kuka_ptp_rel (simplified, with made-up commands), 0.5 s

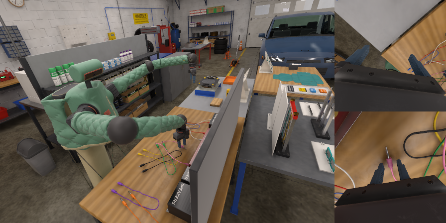R joints 112 38 -127 112 -82 63 -64, 716 -161 23, 0 0 -100, -77 -64 1, 36. L joints 109 58 -98 85 -81 99 -143, 838 494 283, -1 0 -100, 18 -98 0, 110. Torso joints 623. Base. Camera 755 -1054 814, -12 86 -49, 99 8 -10

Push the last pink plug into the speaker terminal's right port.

R: PTP_REL {A1 -1.65, A2 0.32, A3 1.18, A4 -0.29, A5 -1.19, A6 0.66, A7 0.29}
R: GRIP(0.0)
L: PTP_REL {A1 -0.05, A2 0.04, A3 -0.02, A4 0.03, A5 -0.02, A6 -0.07, A7 -0.01}
SET_torso({t1 0.8})
